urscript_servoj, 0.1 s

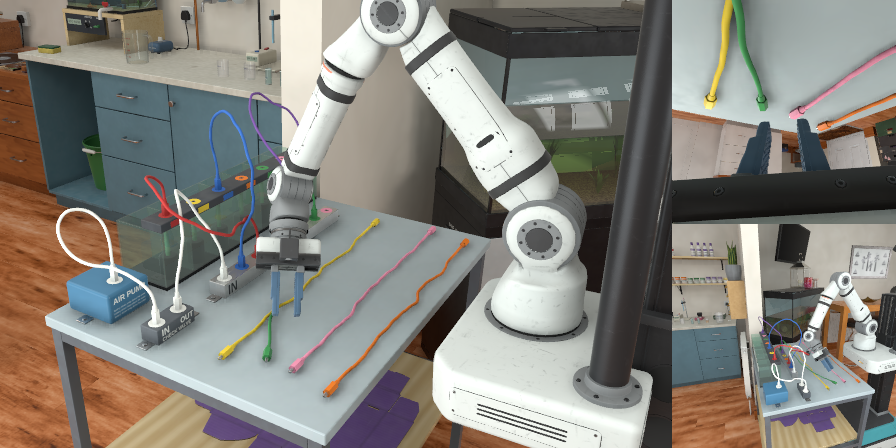R joints -6 32 120 48 57 21, 483 177 65, -35 60 -72, -82 -57 -7, 26. Torso joints 492. Camera -60 984 671, 44 -79 -42, -87 -50 2
servoj([-0.0989, 0.5629, 2.1026, 0.8378, 0.9974, 0.3633])
rq_move(196)
set_torso([0.492])

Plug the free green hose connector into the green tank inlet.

servoj([-0.1230, 0.6432, 2.0411, 0.9209, 1.0519, 0.4115])
